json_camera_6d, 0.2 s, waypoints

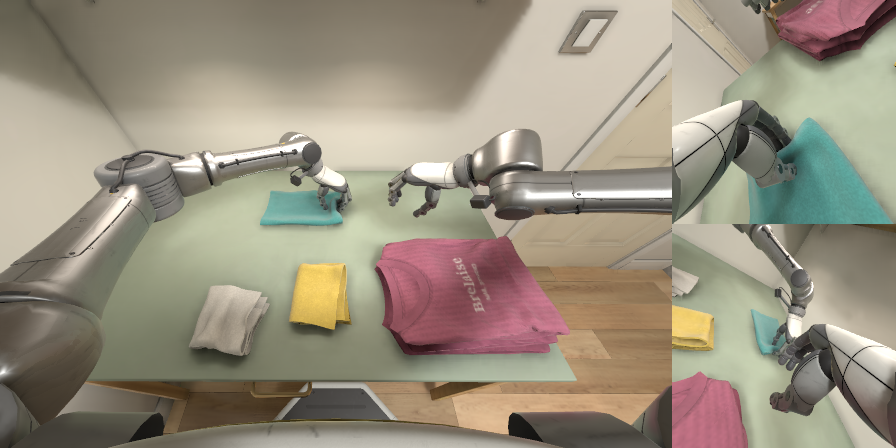R 173 -44 580, -14 57 81, -81 -54 24, 45, tips 14 20 134, 24 82 135, 6 82 135, -11 83 132. L -10 -57 776, -5 65 76, -100 -2 -5, 29, tips 15 -27 134, 25 -71 135, 6 -74 135, -11 -70 131. Base. Head 0 49. Camera 1328, 0 -66 -75
{"right": {"position": [0.173, -0.044, 0.580], "rotation": [-0.572, 0.621, -0.535, -0.808, -0.540, 0.237], "gripper": 0.045, "thumb": [0.014, 0.020, 0.134], "index": [0.024, 0.082, 0.135], "middle": [0.006, 0.082, 0.135], "ring": [-0.011, 0.083, 0.132]}, "left": {"position": [-0.010, -0.057, 0.776], "rotation": [0.015, 0.760, -0.650, -0.999, -0.022, -0.048], "gripper": 0.029, "thumb": [0.015, -0.027, 0.134], "index": [0.025, -0.071, 0.135], "middle": [0.006, -0.074, 0.135], "ring": [-0.011, -0.070, 0.131]}, "base": [0.000, 0.000, 0.000], "head": [0.000, 0.851]}

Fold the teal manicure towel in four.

{"right": {"position": [0.173, -0.044, 0.581], "rotation": [-0.573, 0.621, -0.535, -0.808, -0.539, 0.238], "gripper": 0.045, "thumb": [0.013, 0.020, 0.134], "index": [0.025, 0.082, 0.135], "middle": [0.006, 0.082, 0.135], "ring": [-0.011, 0.083, 0.132]}, "left": {"position": [-0.014, -0.055, 0.778], "rotation": [0.016, 0.757, -0.653, -0.999, -0.020, -0.049], "gripper": 0.023, "thumb": [0.015, -0.030, 0.134], "index": [0.025, -0.067, 0.135], "middle": [0.006, -0.070, 0.135], "ring": [-0.011, -0.065, 0.131]}, "base": [0.000, 0.000, 0.000], "head": [-0.003, 0.851]}
